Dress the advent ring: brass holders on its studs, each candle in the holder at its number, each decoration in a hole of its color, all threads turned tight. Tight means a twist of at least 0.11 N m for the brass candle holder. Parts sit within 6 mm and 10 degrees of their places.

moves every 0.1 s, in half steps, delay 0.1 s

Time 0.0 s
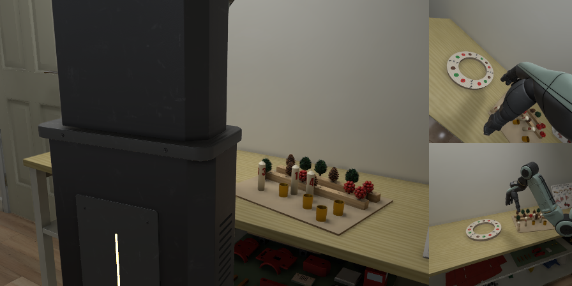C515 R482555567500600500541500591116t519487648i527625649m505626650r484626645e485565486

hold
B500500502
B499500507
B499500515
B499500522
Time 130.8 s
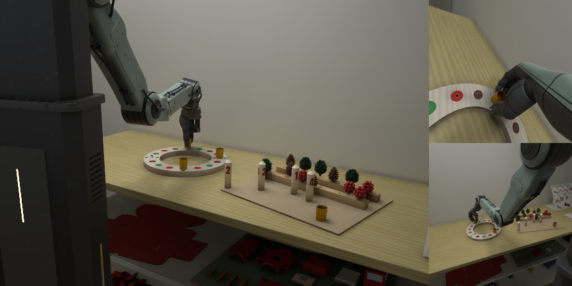C515 R473613671501600500493500600033t519530648i530582650m508582650r487549579e448557562

R500498500500442502500t500503500i500498500m500498500
R502500500500444502500i500499500m500499500
R502500500500454502500t500500501
R500498500500470502500t500502500i500497500m500497500
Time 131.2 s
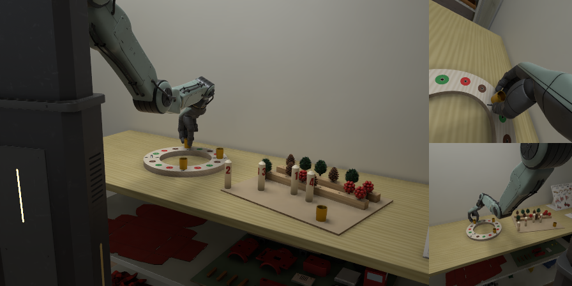C515 R473613671500600500454500589030t519532649i530581650m508581650r487549579e456549569

R498498500500484500500t500505500i500496500m500496500
R500498500500494500500i500495500m500496500
R500500498t500505500i500495500m500496500
Rt500501500i500499500m500499500
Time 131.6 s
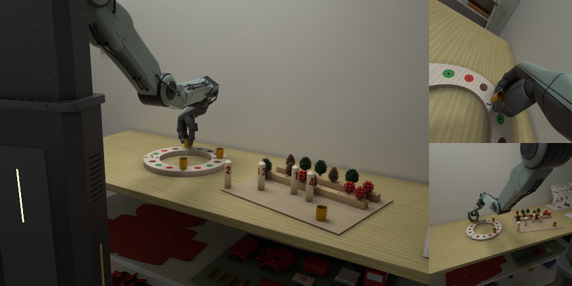C515 R473613671500600500447500585023t519535649i531577650m508577650r487549579e457546571

Rt501507498i500497499m500497499r500500499
Rt501513496i499495498m500495497r500500496
Rt501515496i499493498m500493497
R500502500t501515496i499492498m500492497r500500496
Rr500500497
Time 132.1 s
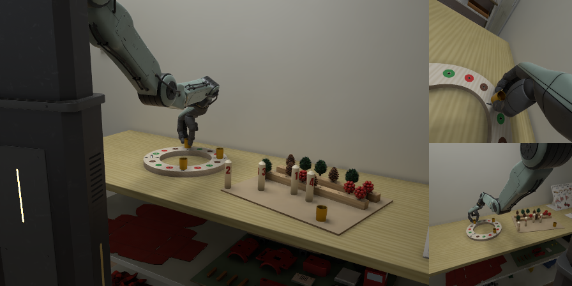C515 R473613671500600500448500585021t519537648i531576650m508577649r487549575e457546571

Rr500500497
Rr500501497
hold
R500502498r500501497
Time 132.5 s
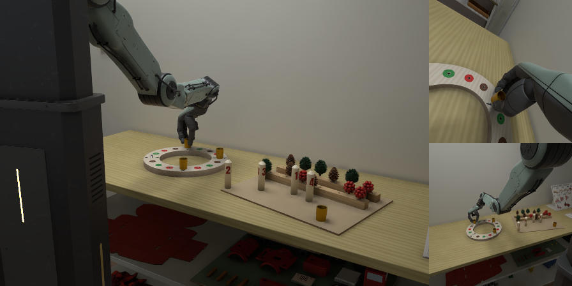C515 R473613671500600500448500585021t519537648i531576650m508577649r487549572e457546571

R500502498500506500500
R500502498500516500500r500501497
R500502500500532500500
R500502500500548500500
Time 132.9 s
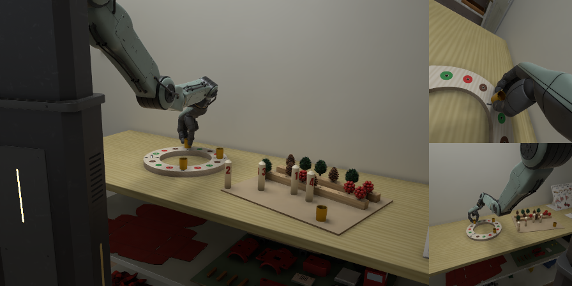C515 R473613671499600500459499591020t519537648i531576650m508577649r487551568e455550568

R500500498500556500500t502514496r500501499
R500502500498560500500
R500502500498560498500
R498502498500560498500
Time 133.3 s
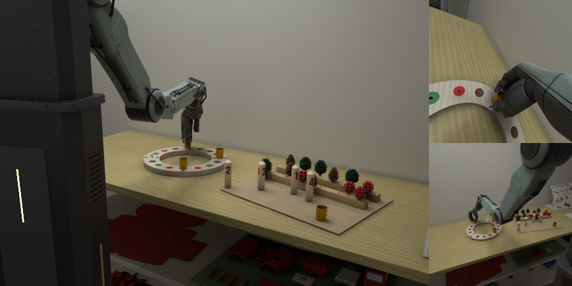C515 R473613671499600500501500600020t520537648i531576650m508577649r487552567e447558561

R498502500500560498500
R500502500500558500500
R500502500500558500500
R500502500498560498500
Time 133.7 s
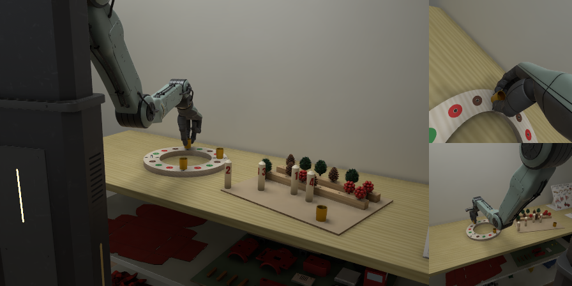C515 R473613671499600501545500590020t520537648i531576650m508577649r487552567e441561559

R500502500498560498500
R500502500498560500500
R500500500500562500500
R500500500500564500500
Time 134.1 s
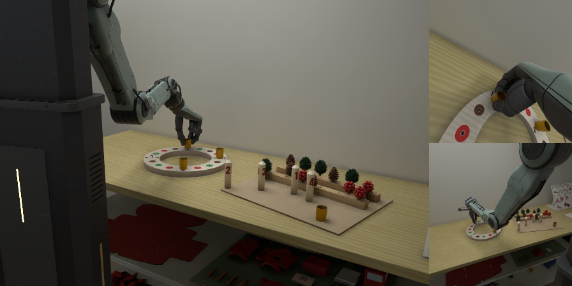C515 R473613671499600501580500560020t520537648i531576650m508577649r487552567e436558565

R500500500498562500500
R500500500498558500500
R500500500498546500500
R500500498498530500500m499493498
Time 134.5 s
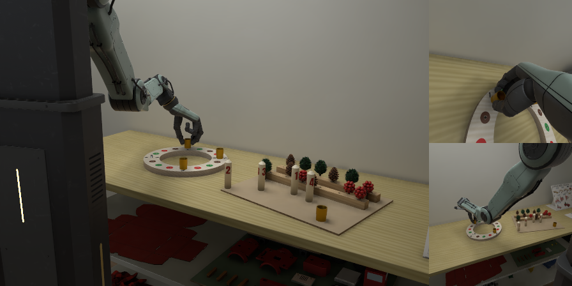C515 R473613672500600500598500522020t520537648i531576650m508576649r487552567e434549575

R500500498500518500500t500506498i499496499m500497499
R500500498500508500500t499500500i500501500m500501500
R500500498500496500500t500499500
R498500500500482500500i500501500m500501500
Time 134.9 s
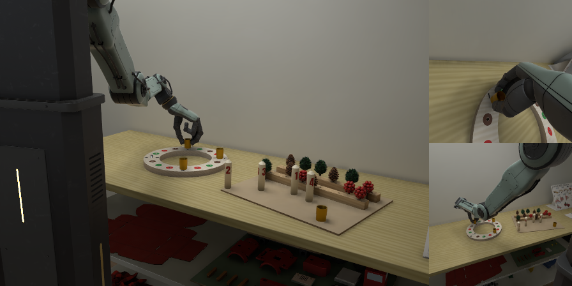C515 R473613671500600500599500515024t520535649i532577650m508578650r487552567e433547577

R500502500500470500500i500501500m500501500
R500500500500460500500t500499500i500501500m500502500
R498500500500448500500t499495500i500505500m500505500r500499501
R498500500500438502500t499495500r500498506
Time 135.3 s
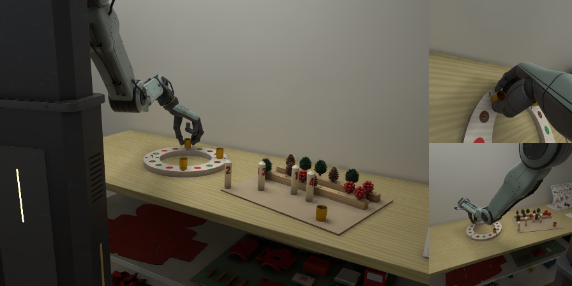C515 R473613671500600500590500543028t520533649i532580650m508580650r487551567e435554569

R500500500502434502500i499503500
R502498500502436500500r500499507
R502500498502438500500r500499506
R502500500502440500500r500499505
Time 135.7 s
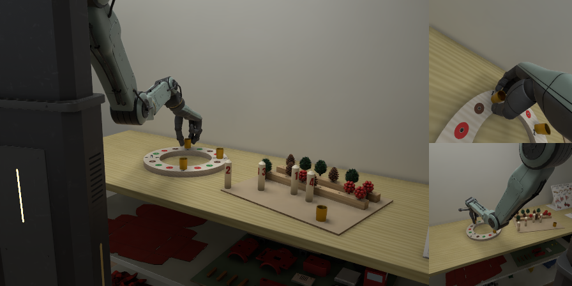C515 R473613671500600499560500580034t520530649i531583650m508583650r487549576e438560561

R500500500502440500500r500499503
R500498500502440502500r500500502
R504498499502440502500
R504498501502440502500
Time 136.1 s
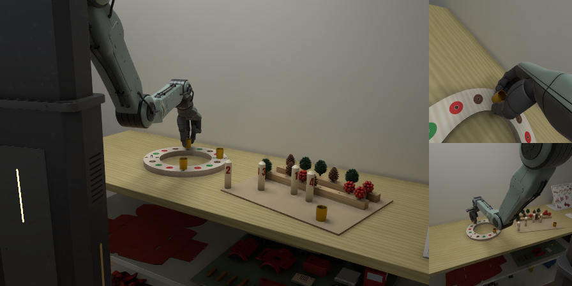C515 R473613671500600500518500598034t520530649i531583650m508583650r487548579e444560559

R502500500500440502500
R502498502500440500500
R502498502500440502500t500503500i500497500m500498500
R502498500500442502500i500498500m500499500
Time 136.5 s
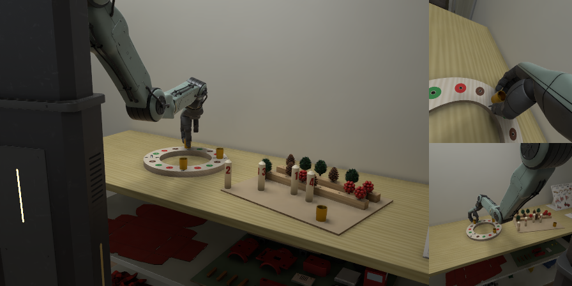C515 R473613671501600500473500596033t520530649i531582650m508583650r487549580e452554565

R500498500502452502500t499500500
R500498500502468502500t500502500i500496500m500497500
R500498500500480500500t500504500i500494500m500495500
Ri500494500
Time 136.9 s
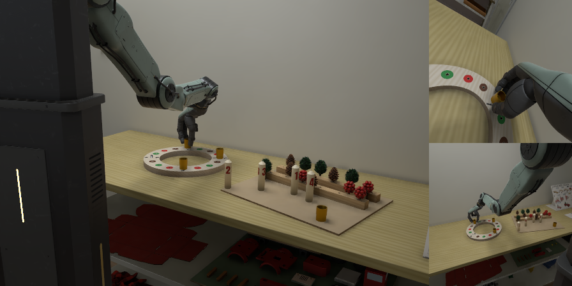C515 R473613671500600501448500585026t520533649i531578650m508579650r487549580e457547570

Rt500504500i500499500m500495500
Rt499500500i500497499m500499500
R500500498t500505499i499495499m500498499r500500499
R500502498500504502500t501510497i499492498m500496498r500500496
R500502498500510500500t501511497m499495498
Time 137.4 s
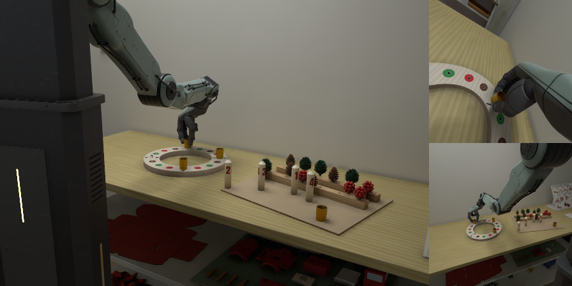C515 R473613671500600501448499586022t520536649i531576650m508577650r487549578e457547570

R500500498498522500500t501512497i499492498m499494498r500500496
R500500500500538500500t501512496i499492497r500500497
R500500500500550500500t502513496i498491497m500493497r500500497
R500500498500558500500r500500497
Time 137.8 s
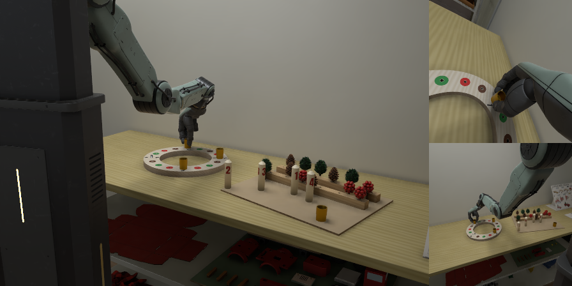C515 R473613671499600500472500596020t519537648i531575650m508577650r487549573e452554565

R500500500500560500500r500501497
R498500500500560498500
R498500498500560498500m500494498r500501497
R500500500500558498500
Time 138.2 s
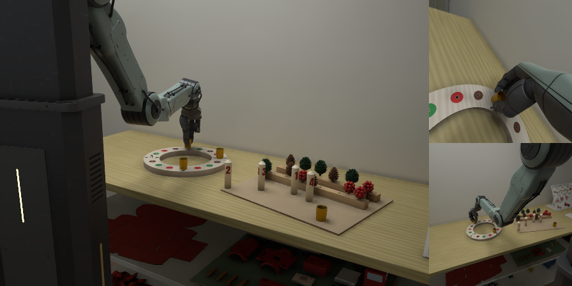C515 R473613671499600501523500597020t519537648i531575650m508577649r487550569e444560559

R500500500498558500500
R498500500498558500500r500502499
R498500500500558498500
R498500500500560498500
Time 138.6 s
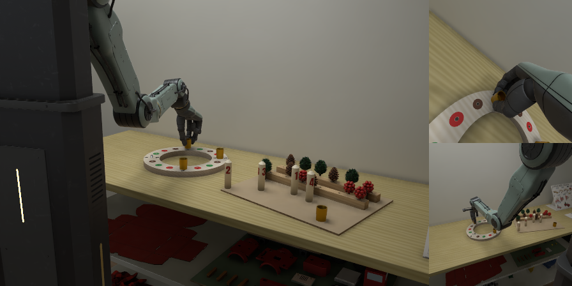C515 R473613671500600501558500581021t520537648i531575650m508577649r487552568e439560560

R498500500498560500500
R498500500498562500500
R498500500498564500500
R498500500498562500500
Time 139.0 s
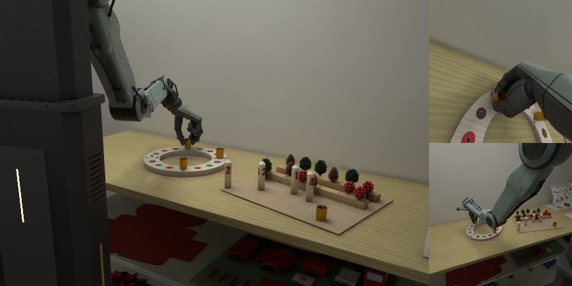C515 R473613672500600501589500546021t520537648i531575650m508577649r487552568e435555568

R498498500498554500500
R498498500500540500500
R498500500500526500500t501510497i499493498m500495498
R498498498498514500500t500503499i500498499m500498499
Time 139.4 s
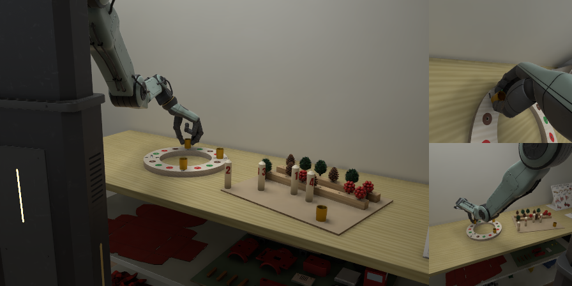C515 R473613672500600501599499516021t520537648i531575650m508577649r487552568e433547577

R498498500498504502500t500499500i500501500m500501500
R498500500500490502500
R498500498500476500500t500499500i499501500m500501500
R500500498500466500500t500499500
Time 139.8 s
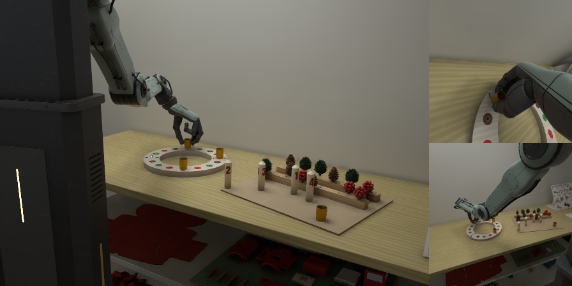C515 R473613671500600500598500522024t520535648i531578650m508578650r487552568e434549575

R500500500500456500500t500497500i500502500m500503500
R500500500502446500500t500497500i500503500m500504500
R500500498502438500500m500504500
R502500498500436500500i500503500m500501500r500499503
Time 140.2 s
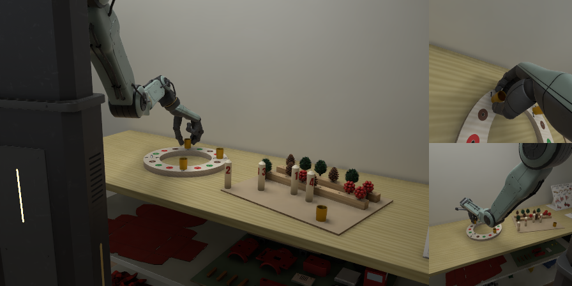C515 R472613671500600500581500558031t519532648i531581650m508582650r487552568e436557565

R504500499500436500500t500499500r500499506
R502500500502438502500t500498500r500499506
R502500498502440502500t500498501r500499506
R502498498502442502500r500498505
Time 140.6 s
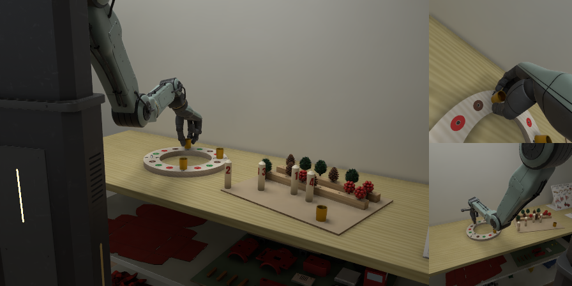C515 R473613671500600500546500589033t519530648i531583650m508582650r487550575e440561559

R502500500500442502500r500498505
R502500500500440500500
R502500500502440502500
R502500500500440502500
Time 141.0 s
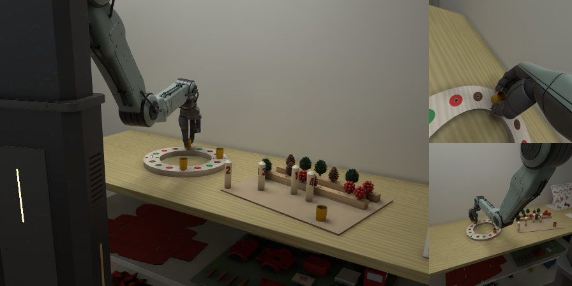C515 R473613671501600500502500600034t519530649i531583650m508582650r487548580e447559560

R502500500500440502500t500502500i500498500
R502498500500440502500
R502498500500444502500t500506499i500496499m500498500r500500499
R500498500500458502500t500502500i500497500r499500500
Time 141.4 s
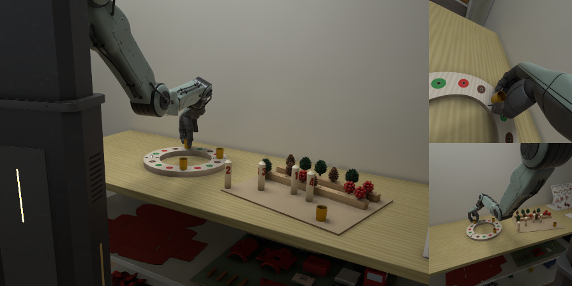C515 R474613671500600500455500589028t519534649i531579650m508581650r487548579e454550568

R500500500500472502500t500505500i500495500m500496500r499500500
R500500500500486500500i500495500m500496500r500500501
R500498500500496500500t500499500i500494500m500496500
Ri500499499m500496500
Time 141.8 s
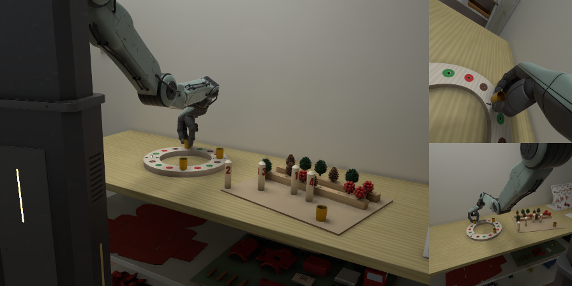C515 R473613671500600500447500585024t519533649i531576650m508576650r487548580e457546571

Rt500504499i499498499m500499500
Rt501510498i499495499m500498499r500500498
R500500498500506500500t501514497i499493499m500496498r500500496
R500500498500514500500t501512497i499493498
R500500500500530500500m500495498r500500496
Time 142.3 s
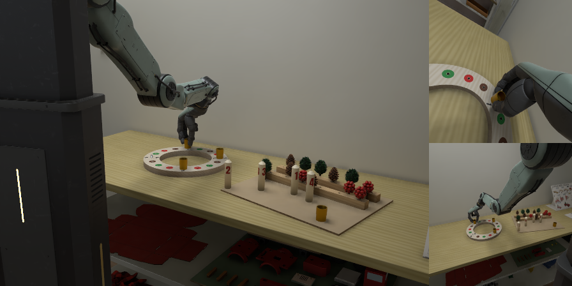C515 R473613671500600500451500587021t519536649i531575650m508577650r487548577e456548569

R500500500500544500500r500500497
R500500500500554500500r500500497
R500500500500560500500t501513497i499492498m499494498r500501497
R500500500500560498500t502514496m499493497r500501497
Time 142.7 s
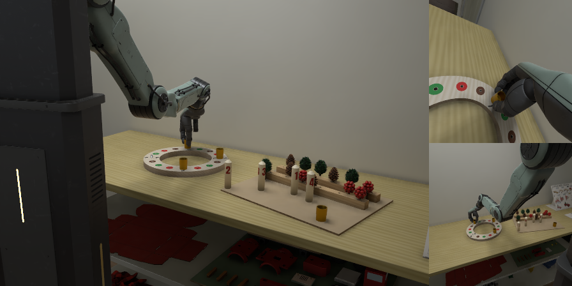C515 R473613671499600500488500599021t519536649i531575650m508577649r487549573e449557562

R500500500500558498500t502515496i498491497r500501497
R500500500500558500500r500501497
R500500500500558500500r500501497
R500500500498558500500
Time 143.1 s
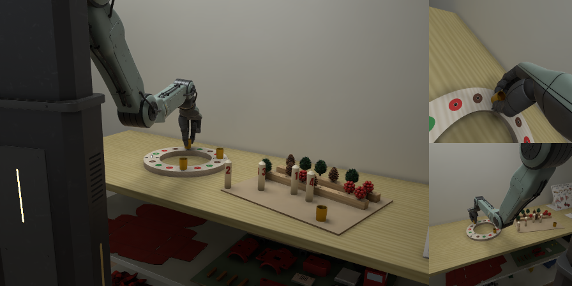C515 R473613671499600500532500595020t519537649i531575650m508576649r486550569e442561559

R498500500498558498500r500502499
R498500500500560498500
R500500500500560500500
R500500500498562500500
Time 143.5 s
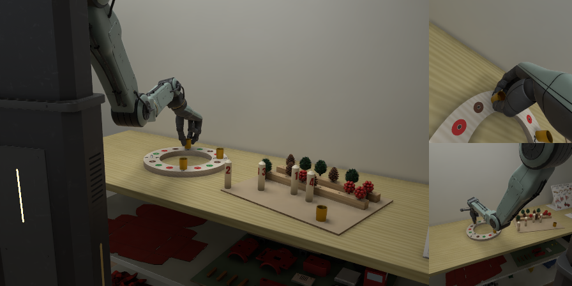C515 R473613671499600501570500571020t519537649i531575650m507576649r486552568e437559562

R498498500498564500500
R498498500500564500500
R498500500500560498500
R498498500498548498500
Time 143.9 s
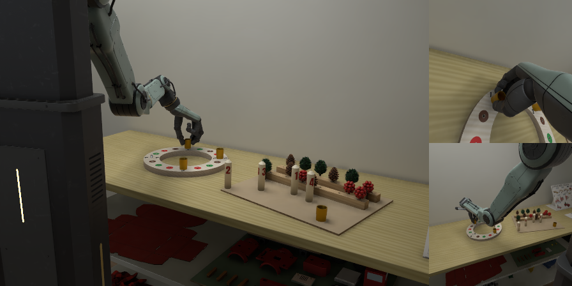C515 R473613671500600501595500531020t519537649i531575650m507576649r486552568e434552572

R498498500498532500500
R498498500500520502500t500508498i499495499m500496499
R498498500500510500500t500501500i500499500m500499500
R498500500500498500500t500499500i500501500m500501500
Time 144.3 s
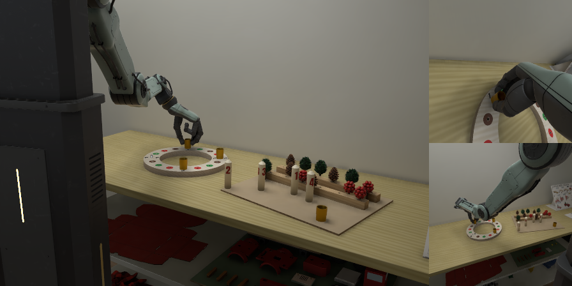C515 R473613672500600500599500514022t519536649i531576650m508577650r486552568e433546578

R498500500500486500500
R498500498500474500500t500499500i500501500
R500500500500462500500t500499500m500501500
R500500500500450500500t500496500i500504500m500504500
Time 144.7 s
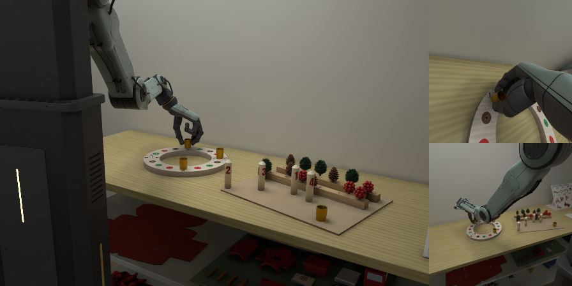C515 R473613671500600500595500532025t519535649i531578651m507578650r486552568e434552572

R500500500500442500500t500495500i499505499m500506500r500498505
R500500498500436500500m501505500r500497508
R502500498502436502500i500501500m501502500r500497508
R504500499502438502500m500499500r500499506
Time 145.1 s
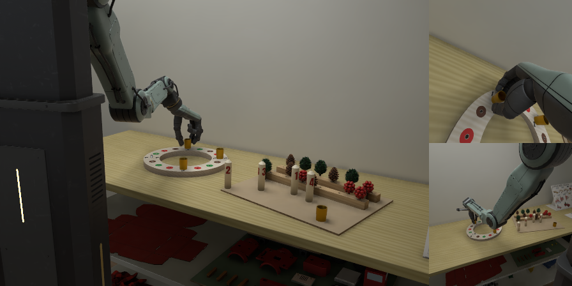C515 R472613671500600500570500571035t519530649i531583650m508584650r487549575e437559562

R504500499502440500500m500498500r500500504
R502500498500440500500
R502500500500440502500
R502500500502442502500
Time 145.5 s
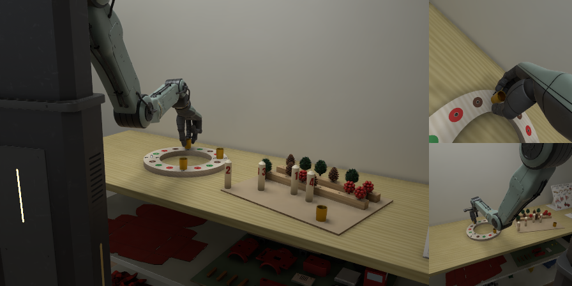C515 R473613671500600499531500595034t519530649i531582650m508582650r487549579e442560559

R502500498502442502500
R502500498500440502500r500499501
R502498500500440502500
R502500500500440502500t500502500i500498500m500498500
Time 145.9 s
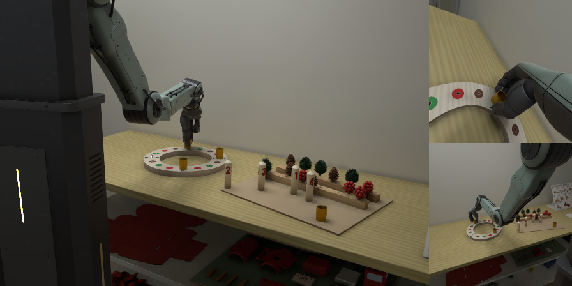C515 R473613671500600500487500599034t519530649i531582650m508582650r487548580e449557562

R502500500500442500500t500503500m500499500
R500498500500448502500t501507498i499496499m500497499r500501497
R500498500500462502500t500503500i500497500m500497500r500501500
R500498500500478502500t500503500i500495500m500496500
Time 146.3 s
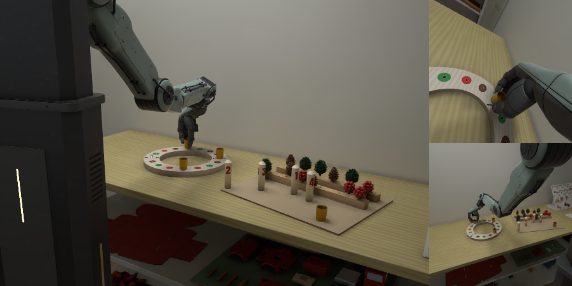C515 R473613671500600500451500587026t520534648i531578650m508579649r487549578e456548570

R500500500500490500500t500497501m500496501r500500501
Ri500495500m500496500
Ri499500500m500498500
Rt500507499i499497499m500498499r500500499
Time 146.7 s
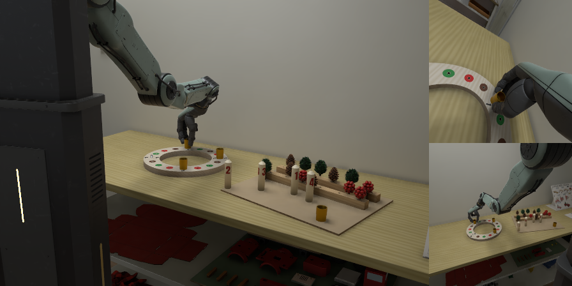C515 R473613671500600500447500585025t520532649i531576650m508576650r487549580e457546571

Rt501511497i499495498m500497498r500500496
R500500498500502500500t501514497i499493498m500495498
R500500498500510500500r500500496
R500500500500518500500t501512497i499493498m499494498r500500497
R500500500500534500500t501512497i499492498r500500497
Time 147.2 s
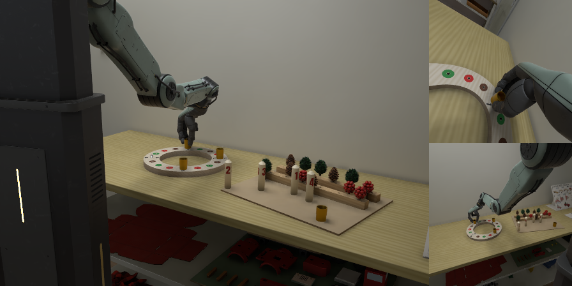C515 R473613671500600500451500587021t519536648i531575650m508576650r487549575e456549569

R500500500500548500500t501513496m500493497r500501497
R500500500500556500500r500501497
R500500500500558500500r500501497
R498500500500560498500r500501497
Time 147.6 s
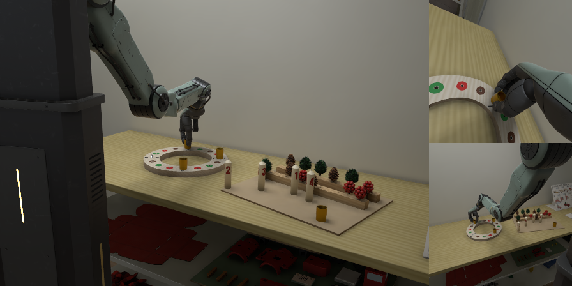C515 R473613671499600500486500599021t519536648i531575650m508576649r487550571e449557562

R498500500500560498500
R498500500500558500500r500501498
R500500500498558500500
R500500500498558500500
